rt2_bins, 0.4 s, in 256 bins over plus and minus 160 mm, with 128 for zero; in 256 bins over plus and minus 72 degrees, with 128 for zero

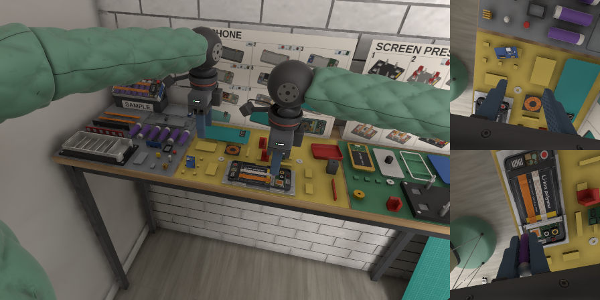R 675 349 75, -1 0 -100, 100 0 -1, 13. L 757 549 98, 0 0 -100, 100 3 0, 51. Camera 190 362 488, 77 17 -62, 24 -97 3

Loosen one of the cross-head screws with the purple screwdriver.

0 128 127 129 128 128 45 254 128 128 128 128 128 128 136
